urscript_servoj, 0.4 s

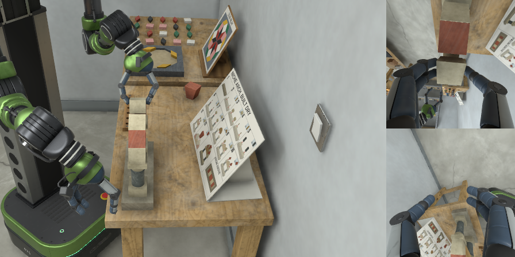R joints 18 26 89 31 -72 139, 692 -351 1017, 22 3 -97, -90 -39 -22, 61, tips 0 -39 145, 12 38 146, -12 38 146. L joints -30 0 129 -27 -88 -109, 493 15 1050, 31 -39 -87, 77 63 -1, 45, tips 0 31 145, 12 -31 147, -12 -31 146. Torso joints 693. Base. Camera 1207 -760 1772, -43 66 -62, 81 58 7
servoj([0.3197, 0.4451, 1.5549, 0.5495, -1.2509, 2.4304]) # right
rq_move(133) # right
set_thumb([0.000, -0.039, 0.145]) # right
set_index([0.012, 0.038, 0.146]) # right
set_middle([-0.012, 0.038, 0.146]) # right
servoj([-0.5158, 0.0025, 2.2465, -0.4716, -1.5333, -1.9023]) # left
rq_move(165) # left
set_thumb([0.000, 0.031, 0.145]) # left
set_index([0.012, -0.031, 0.147]) # left
set_middle([-0.012, -0.031, 0.146]) # left
set_torso([0.693])
set_base([0.000, 0.000, 0.0000])

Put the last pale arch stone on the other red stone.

rq_move(132) # right
set_thumb([0.000, -0.040, 0.145]) # right
set_index([0.012, 0.039, 0.146]) # right
set_middle([-0.012, 0.039, 0.146]) # right
servoj([-0.5095, -0.0149, 2.2413, -0.4622, -1.5104, -1.8910]) # left
rq_move(195) # left
set_thumb([0.000, 0.017, 0.142]) # left
set_index([0.012, -0.019, 0.144]) # left
set_middle([-0.012, -0.019, 0.144]) # left
set_base([0.000, 0.000, -0.0001])
